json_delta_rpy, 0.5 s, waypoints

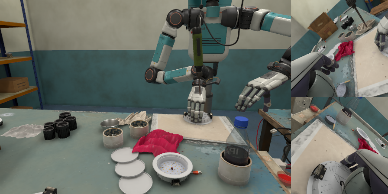R 357 -77 805, 0 0 -100, 98 -20 0, 93, tips 16 -12 121, 21 104 119, 4 106 123, -13 102 120, -28 97 101. L 534 70 916, 4 -13 -99, -30 94 -14, 93, tips 15 10 122, 21 -103 119, 4 -105 123, -13 -106 119, -28 -102 98. Camera 1183 -224 1148, -95 -12 -30, -13 99 -1

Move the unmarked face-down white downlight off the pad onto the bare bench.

{"right": {"position": {"x": 4.3, "y": -68.9, "z": 44.0}, "rotation": {"roll": -0.1, "pitch": -0.1, "yaw": 0.0}, "grip": 0.89, "thumb": {"thumb_x": -3.0, "thumb_y": 20.1, "thumb_z": 2.0}, "index": {"index_x": -0.1, "index_y": -11.2, "index_z": 2.8}, "middle": {"middle_x": 0.9, "middle_y": -8.9, "middle_z": 1.0}, "ring": {"ring_x": 1.0, "ring_y": -4.7, "ring_z": 1.0}, "little": {"little_x": 0.1, "little_y": 0.0, "little_z": 0.1}}, "left": {"position": {"x": 0.2, "y": -0.1, "z": 0.0}}}
